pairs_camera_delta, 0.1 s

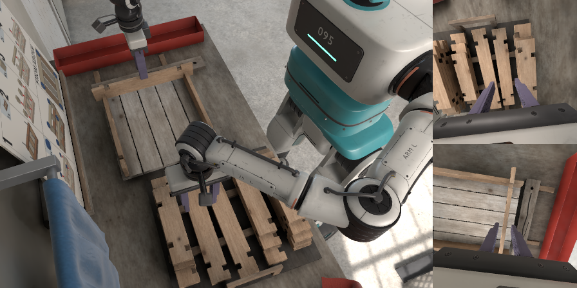R -231 -228 1073, -1 55 84, -36 -78 51, 34. L -40 139 839, -2 55 84, -94 27 -20, 57. Base. Camera 1709, 1 -54 -84

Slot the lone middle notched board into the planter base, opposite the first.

R: position x=+0 y=+0 z=+0 | L: position x=+42 y=-20 z=+20 rotation rx=+0.0 ry=+0.3 rz=-0.6 | base forward=+0 left=+0 turn_left=+0.0
